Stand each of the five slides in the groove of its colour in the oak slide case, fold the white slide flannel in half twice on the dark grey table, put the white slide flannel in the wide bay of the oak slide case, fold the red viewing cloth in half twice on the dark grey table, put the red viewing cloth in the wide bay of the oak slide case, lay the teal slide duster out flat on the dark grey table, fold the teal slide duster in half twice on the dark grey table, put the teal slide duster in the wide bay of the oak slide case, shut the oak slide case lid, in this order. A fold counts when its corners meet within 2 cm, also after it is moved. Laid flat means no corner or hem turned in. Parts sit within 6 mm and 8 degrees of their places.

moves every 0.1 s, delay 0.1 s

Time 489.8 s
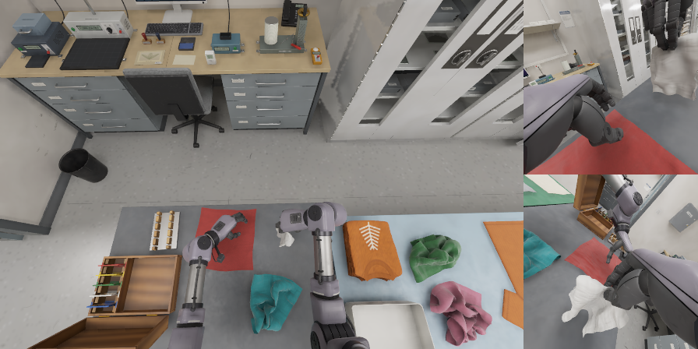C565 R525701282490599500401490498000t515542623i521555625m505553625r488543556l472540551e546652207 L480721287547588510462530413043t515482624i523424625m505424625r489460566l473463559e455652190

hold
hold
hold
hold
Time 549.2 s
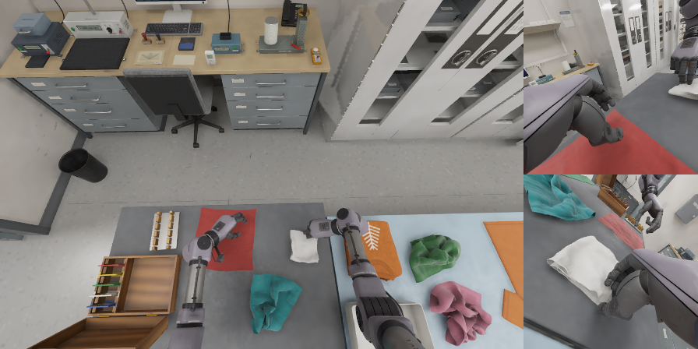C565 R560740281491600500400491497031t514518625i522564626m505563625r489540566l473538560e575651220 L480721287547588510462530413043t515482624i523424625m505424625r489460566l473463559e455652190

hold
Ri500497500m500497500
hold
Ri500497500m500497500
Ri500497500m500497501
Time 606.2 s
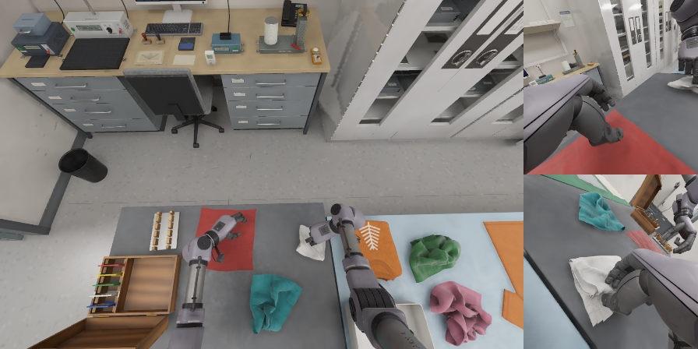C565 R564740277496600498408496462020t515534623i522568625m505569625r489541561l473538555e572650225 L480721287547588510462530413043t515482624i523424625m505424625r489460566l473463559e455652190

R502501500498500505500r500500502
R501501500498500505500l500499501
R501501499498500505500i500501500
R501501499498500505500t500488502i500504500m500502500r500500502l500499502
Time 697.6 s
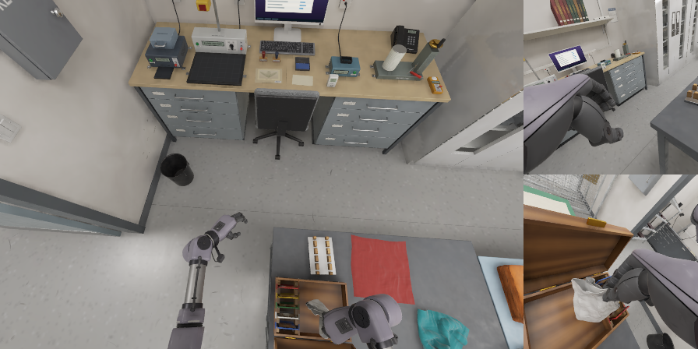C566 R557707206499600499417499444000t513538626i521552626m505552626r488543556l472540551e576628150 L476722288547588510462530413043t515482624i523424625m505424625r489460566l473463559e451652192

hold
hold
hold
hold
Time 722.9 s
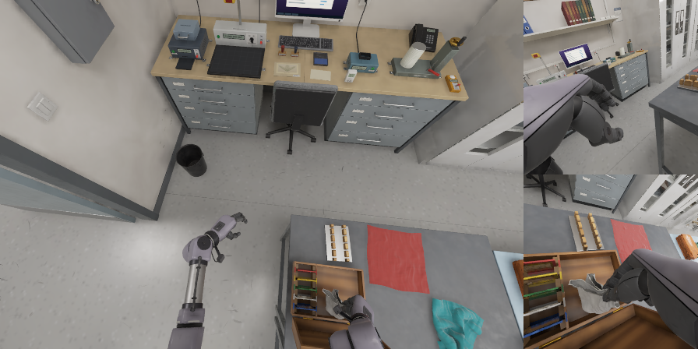C565 R574722216481597485576524560000t513538626i521552626m505552626r488543556l472540551e553623142 L475722289547588510461530413043t515482624i523424625m505424625r489460566l473463559e449652192

hold
hold
hold
hold
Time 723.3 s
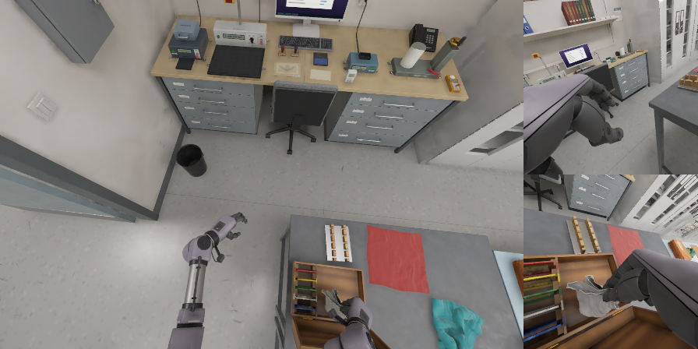C565 R573722216487598489577517561000t513538626i521552626m505552626r488543556l472540551e550622142 L475722289547588510461530413043t515482624i523424625m505424625r489460566l473463559e449652192

hold
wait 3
R501507501500500502500
R501513502500500503500
R502514503500501503500
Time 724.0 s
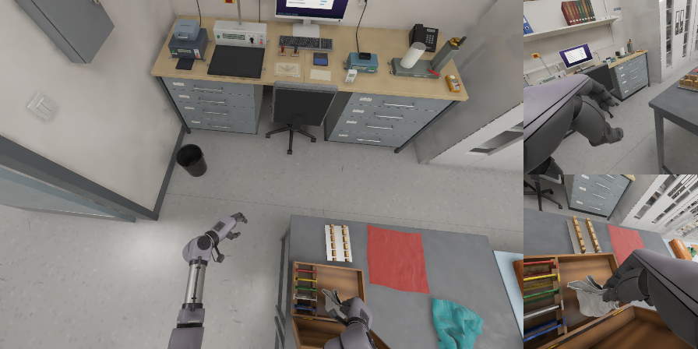C565 R573724216485598489577519561000t513538626i521552626m505552626r488543556l472540551e551623142 L475722289547588510461530413043t515482624i523424625m505424625r489460566l473463559e449652192

R502513504500501504500
R504512505500500504500
R505511507499500503500
R507510508499501503500
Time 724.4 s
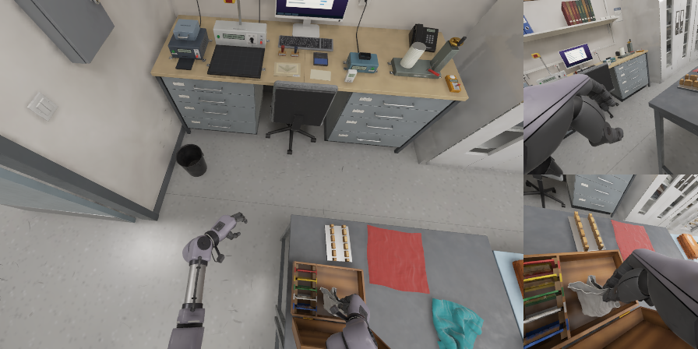C565 R574729218480597489576523561000t513538626i521552626m505552626r488543556l472540551e555626145 L475722289547588510461530413043t515482624i523424625m505424625r489460566l473463559e449652192

R508509509500501504500
R509509509500500504500
R508509509499500503500
R508510510499501503500
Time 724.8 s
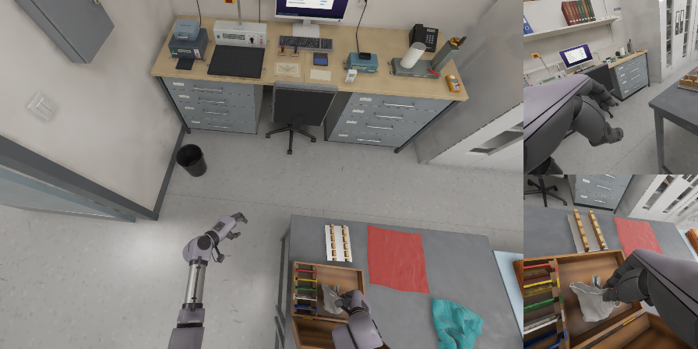C565 R577734221474596489575527560000t513538626i521552626m505552626r488543556l472540551e560630149 L475722289547588510461530413043t515482624i523424625m505424625r489460566l473463559e449652192

R508510509500501504500
R509509508500500504500
R508509508500500503500
R508509509499501503500
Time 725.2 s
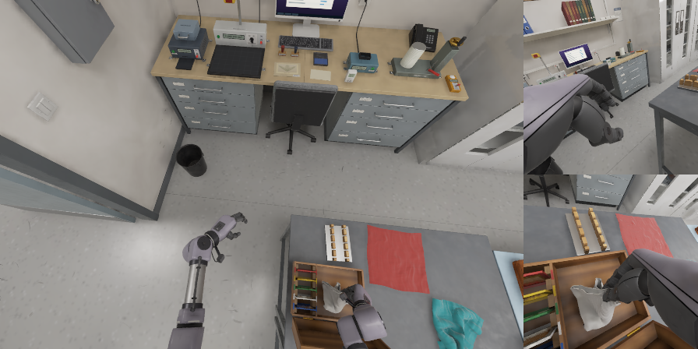C565 R581738225469594488574532559000t513538626i521552626m505552626r488543556l472540551e566633154 L475722289547588510461530413043t515482624i523424625m505424625r489460566l473463559e449652192

R508509509499501504500
R509508509500501504500
R508508508500501503500
R505505505
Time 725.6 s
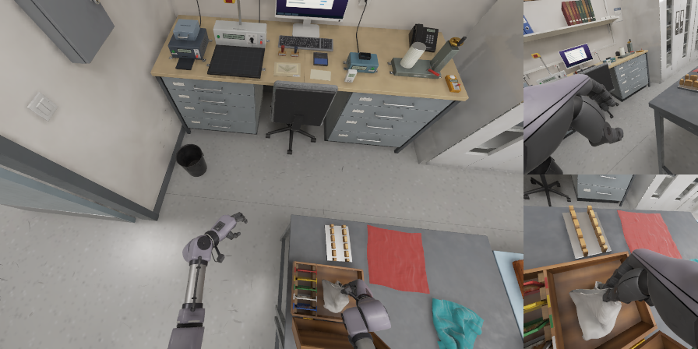C565 R584742229464592488573536558000t513538626i521552626m505552626r488543556l472540551e571636159 L475722289547588510461530413043t515482624i523424625m505424625r489460566l473463559e449652192

hold
hold
hold
R502501500
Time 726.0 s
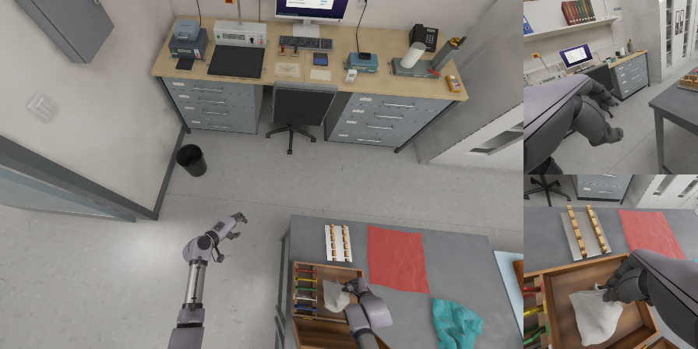C565 R585743230462592488573537557000t513538626i521552626m505552626r488543556l472540551e572637160 L475722289547588510461530413043t515482624i523424625m505424625r489460566l473463559e449652192

R505502500499500501500
R507503500499501501500
R508503499499501501500
R508504498498501501500
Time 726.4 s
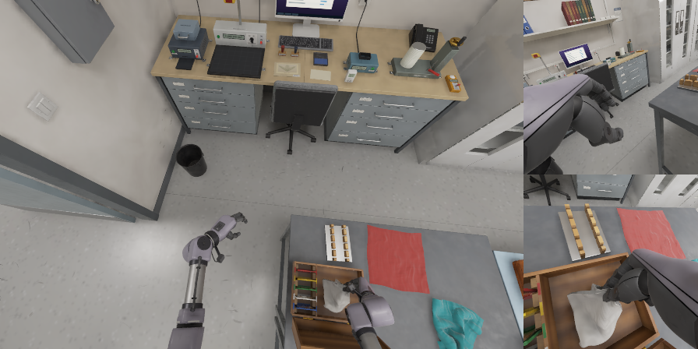C565 R587744230462591488573538557000t513538626i521552626m505552626r488543556l472540551e573637161 L475722289547588510461530413043t515482624i523424625m505424625r489460566l473463559e449652192

R509504499498501501500
R510503500499501501500
R511503499499501501500
R511503499498501501500
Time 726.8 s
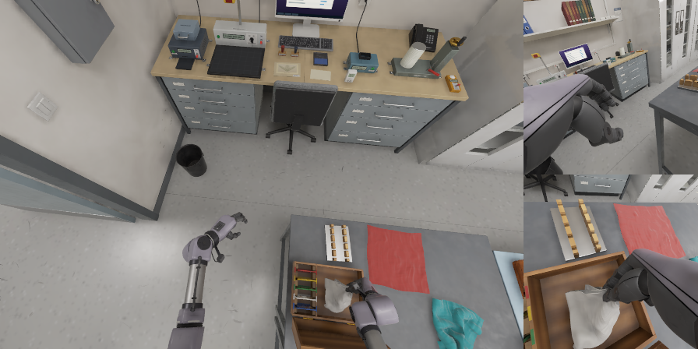C565 R591745230460591486573541555000t513538626i521552626m505552626r488543556l472540551e577637163 L475722289547588510461530413043t515482624i523424625m505424625r489460566l473463559e449652192

R511502499498502501500
R511502498498502501500
R510503497498501501500
R510502498499501501500
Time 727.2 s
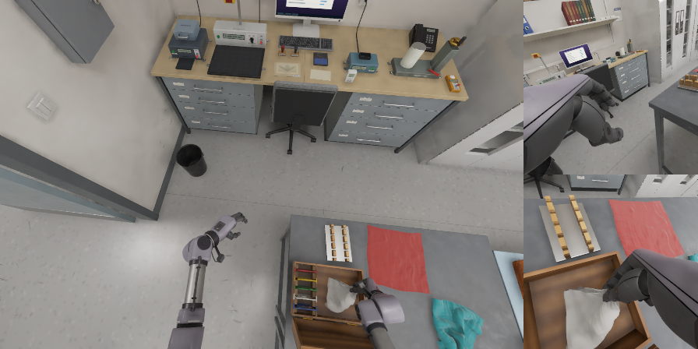C565 R595746229458589485574543552000t513538626i521552626m505552626r488543556l472540551e581637165 L475722289547588510461530413043t515482624i523424625m505424625r489460566l473463559e449652192

R510502498499501501500
R509501497499501501500
R508501498499501501500
R507501498498501501500
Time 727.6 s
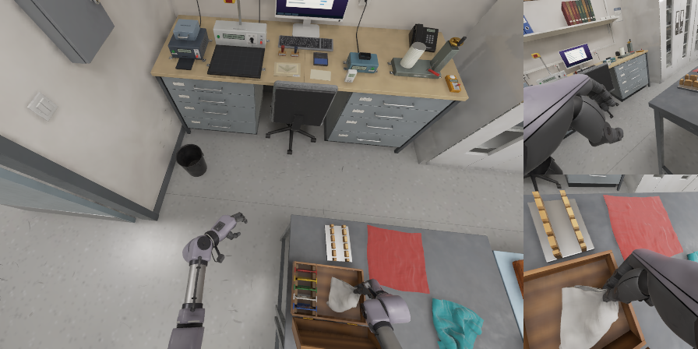C565 R599747228456588484574545550000t513538626i521552626m505552626r488543556l472540551e584637167 L475722289547588510461530413043t515482624i523424625m505424625r489460566l473463559e449652192

R507501499
hold
hold
hold
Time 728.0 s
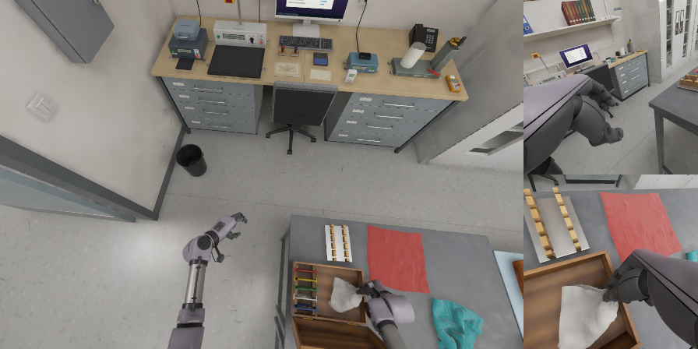C565 R602748227455588483574547549000t513538626i521552626m505552626r488543556l472540551e586636168 L475722289547588510461530413043t515482624i523424625m505424625r489460566l473463559e449652192

R500500502
R500500505499499499500
R500501507499498499500
R499502508499497499500
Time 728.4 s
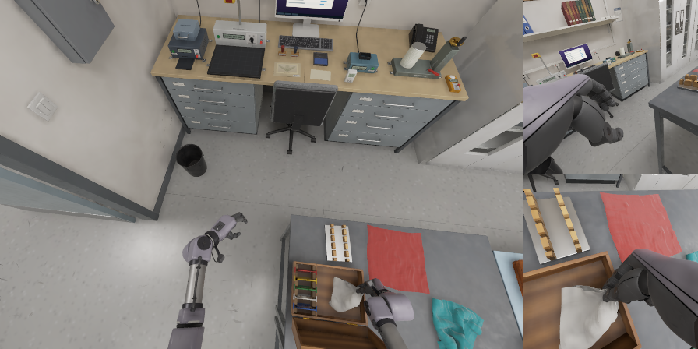C565 R602748229456588482573547549000t513538626i521552626m505552626r488543556l472540551e586637168 L475722289547588510461530413043t515482624i523424625m505424625r489460566l473463559e449652192

R499502508498497499500
R498502509498497499500
R498503508498497499500
R497504507498497499500
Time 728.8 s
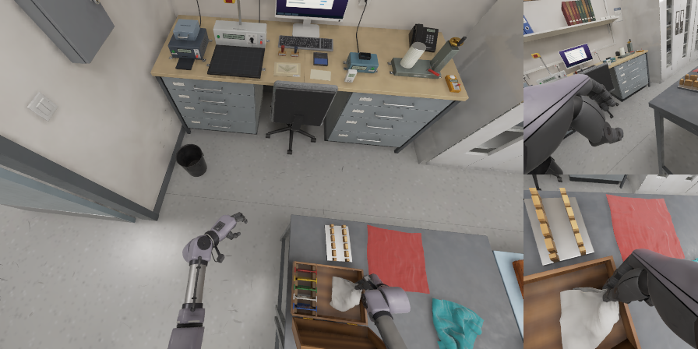C565 R602749232458588478572547551000t513538626i521552626m505552626r488543556l472540551e585639172 L475722289547588510461530413043t515482624i523424625m505424625r489460566l473463559e449652192

R497505507498497498500
R496505507499497498500
R496505506499497499500
R496506505498497499500
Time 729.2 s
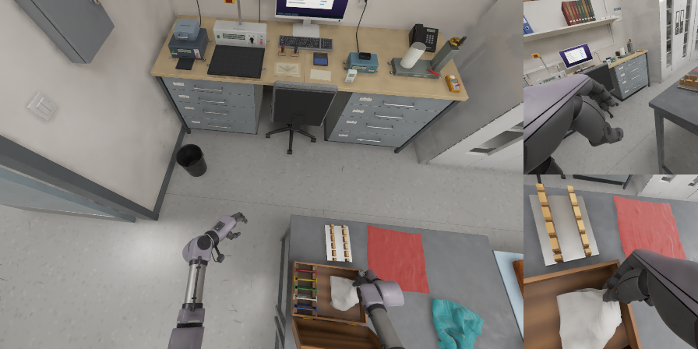C565 R600751235461588474570547554000t513538626i521552626m505552626r488543556l472540551e582642175 L475722289547588510461530413043t515482624i523424625m505424625r489460566l473463559e449652192

R496506504t504527491i499488496m500490495
R496505503499498500500t504529490i499486495m500489494
R499503501t505530489
Rt505531489
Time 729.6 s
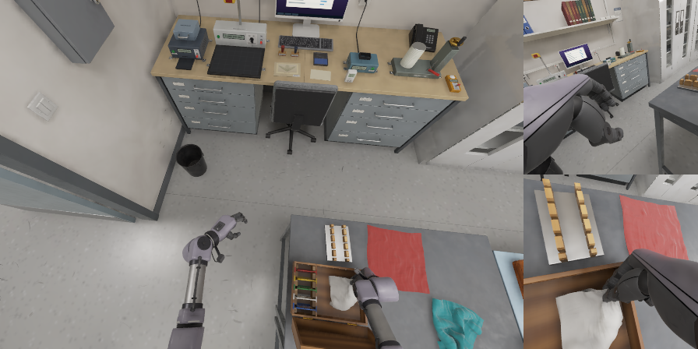C565 R599753236463588471569547555000t513537627i521552626m505551626r488543556l472540551e580644178 L475722289547588510461530413043t515482624i523424625m505424625r489460566l473463559e449652192

R500502500500500500500
hold
hold
hold
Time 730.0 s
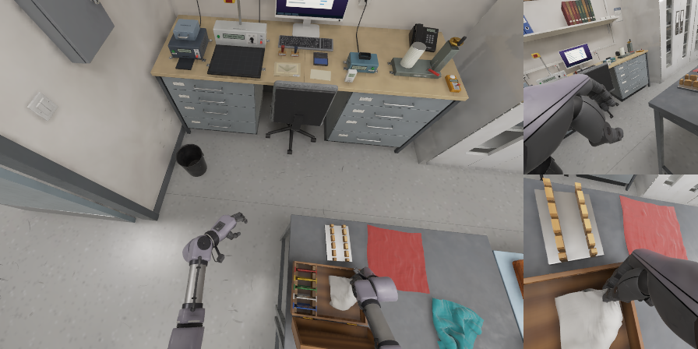C565 R599753236464589471570546555000t513537627i521552626m505551626r488543556l472540551e579644178 L475722289547588510461530413043t515482624i523424625m505424625r489460566l473463559e449652192

hold
hold
hold
hold
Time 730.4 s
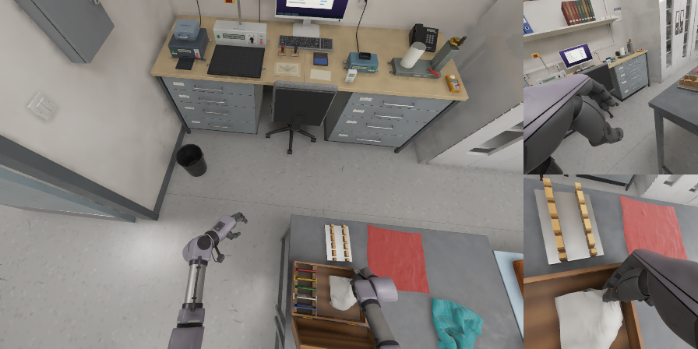C565 R599753236464589471570546555000t513537627i521552626m505551626r488543556l472540551e579644178 L475722289547588510461530413043t515482624i523424625m505424625r489460566l473463559e449652192

hold
hold
hold
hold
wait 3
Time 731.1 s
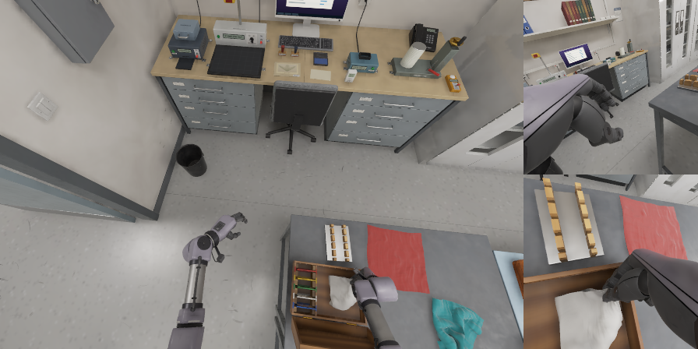C565 R599753236464589471570546555000t513537627i521552626m505551626r488543556l472540551e579644178 L475722289547588510461530413043t515482624i523424625m505424625r489460566l473463559e449652192

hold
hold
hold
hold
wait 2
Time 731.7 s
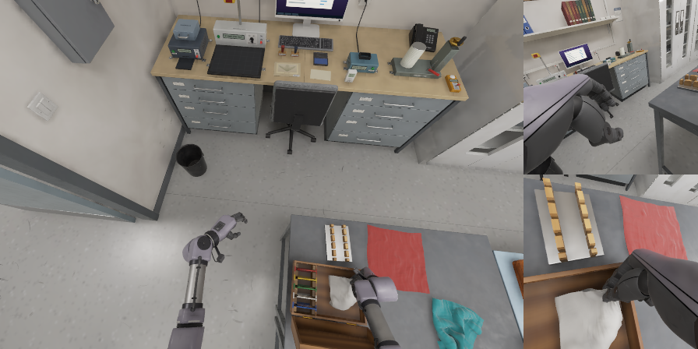C565 R599753236464589471570546555000t513537627i521552626m505551626r488543556l472540551e579644178 L475722289547588510461530413043t515482624i523424625m505424625r489460566l473463559e449652192

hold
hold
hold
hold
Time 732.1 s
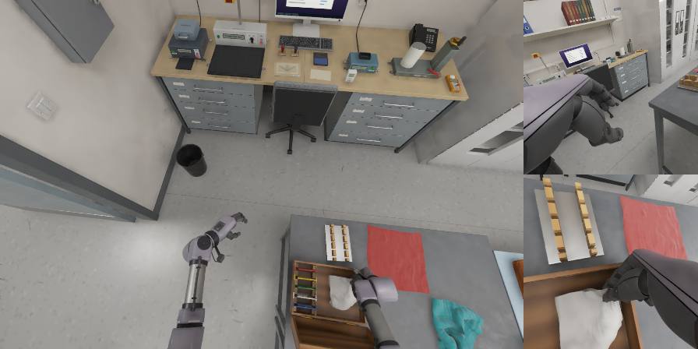C565 R599753236464589471570546555000t513537627i521552626m505551626r488543556l472540551e579644178 L475722289547588510461530413043t515482624i523424625m505424625r489460566l473463559e449652192

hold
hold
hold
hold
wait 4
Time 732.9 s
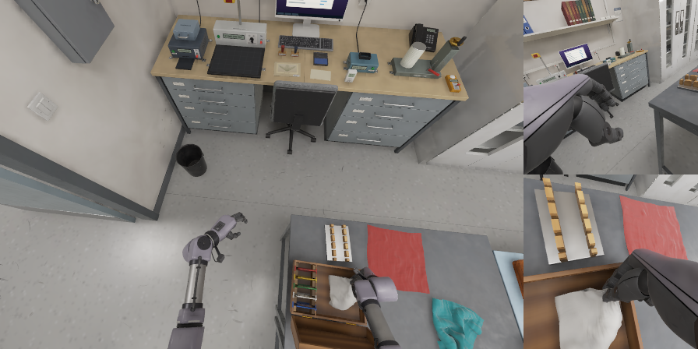C565 R599753236464589471570546555000t513537627i521552626m505551626r488543556l472540551e579644178 L475722289547588510461530413043t515482624i523424625m505424625r489460566l473463559e449652192

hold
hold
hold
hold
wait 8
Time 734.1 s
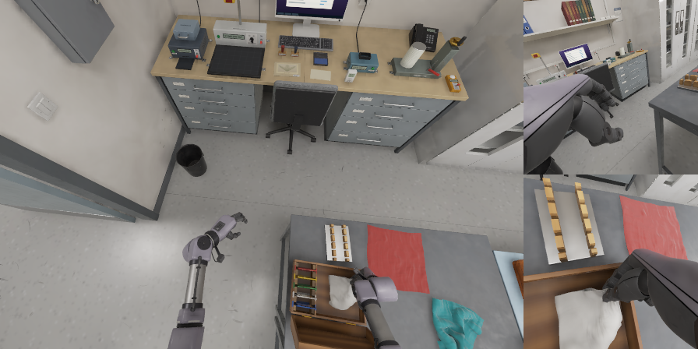C565 R599753236464589471570546555000t513537627i521552626m505551626r488543556l472540551e579644178 L475722289547588510461530413043t515482624i523424625m505424625r489460566l473463559e449652192

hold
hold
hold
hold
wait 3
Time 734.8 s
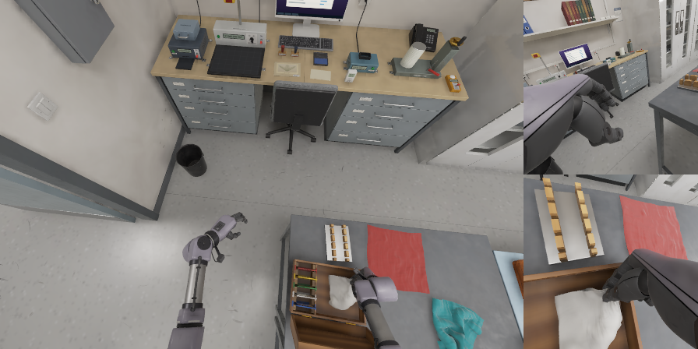C565 R599753236464589471570546555000t513537627i521552626m505551626r488543556l472540551e579644178 L475722289547588510461530413043t515482624i523424625m505424625r489460566l473463559e449652192

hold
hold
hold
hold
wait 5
